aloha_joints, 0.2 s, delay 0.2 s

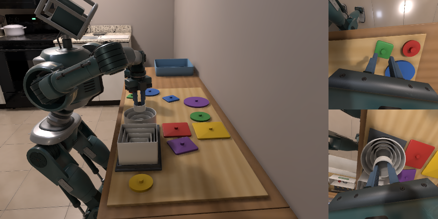R joints 117 17 -103 114 -68 76 -39, 331 -6 179, 0 0 -100, 76 65 0, 24. L joints 102 130 -102 134 83 -94 -1, 172 473 86, 0 0 -100, 10 99 0, 32. Torso joints 324. Base. Camera 570 -1016 625, -11 90 -42, 99 12 0
[1.779, 2.263, -1.772, 2.342, 1.449, -1.635, -0.014, 0.29, 2.041, 0.289, -1.793, 1.990, -1.182, 1.329, -0.674, 0.22, 0.324, 0.000, 0.000, 0.000]

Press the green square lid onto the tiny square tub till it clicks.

[1.770, 2.262, -1.898, 2.325, 1.362, -1.534, -0.015, 0.29, 1.957, 0.263, -1.883, 2.016, -1.309, 1.236, -0.627, 0.24, 0.322, 0.000, 0.000, 0.000]
